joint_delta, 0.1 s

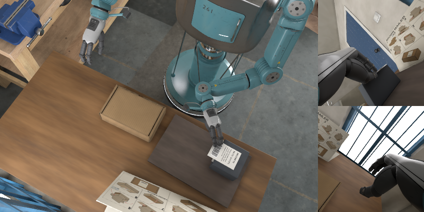R joints 100 83 -94 129 40 -50 69, 521 -323 302, 34 10 -93, 94 -4 34, 53, tips 15 13 124, 21 81 125, 4 81 125. L joints 26 11 -55 80 -74 -93 99, 537 213 95, 63 57 -53, -39 -35 -85, 0, tips 15 -40 124, 22 -53 126, 4 -57 126. Torso joints 263. Base. Camera 948 128 1252, -35 -15 -92, -46 89 3

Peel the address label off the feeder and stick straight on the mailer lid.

R500500500500500500500501t500499500i500500500m500499500 L500499500499501501501499t500496499i500505498m500503499 B500500500
